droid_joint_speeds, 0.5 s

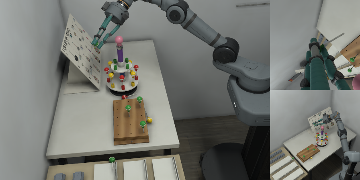R joints 41 -20 49 33 26 95 -34, 772 -80 294, 54 64 -54, -2 -63 -77, 24. Torso joints 648. Base. Camera 522 1007 906, 6 -77 -63, -100 -4 -4

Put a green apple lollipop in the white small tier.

[0.59, -0.26, 0.29, 0.34, 0.65, 0.15, -0.69, 0.87, -0.001, 0.000, 0.000, 0.000]
